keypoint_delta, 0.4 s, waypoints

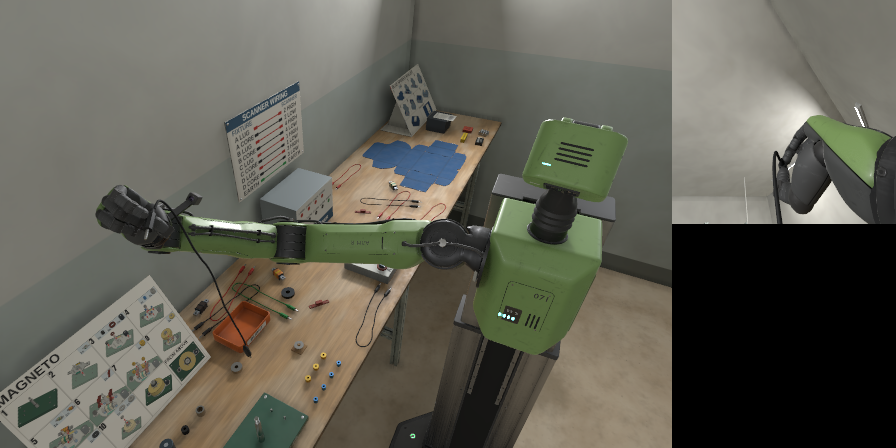R -249 333 447, 63 -24 -74, -55 -81 -20, 2, tips 18 34 107, 19 56 109, 6 45 63, -10 43 55. Base. Camera 1059, -1 61 79, 100 1 0

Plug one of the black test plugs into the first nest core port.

R500500500497497498502504500t501510495i502490495m500500500r500500500 B386500501
